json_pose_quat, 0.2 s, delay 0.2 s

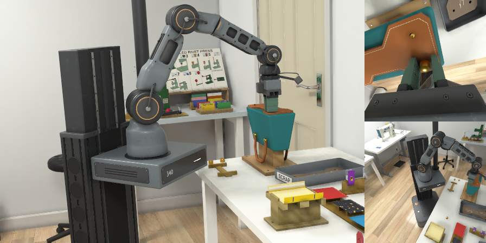R 369 339 238, 1 0 -100, 62 -78 1, 25. Base. Camera 1114 -1377 543, -54 82 -18, 84 54 -6
{"arm": {"position": [0.369, 0.339, 0.238], "rotation": [0.002, 0.945, 0.328, 0.006], "gripper": 0.025}, "base": [0.000, 0.000, 0.000]}

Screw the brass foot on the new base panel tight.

{"arm": {"rotation": [0.002, 0.963, 0.268, 0.006], "gripper": 0.000}}
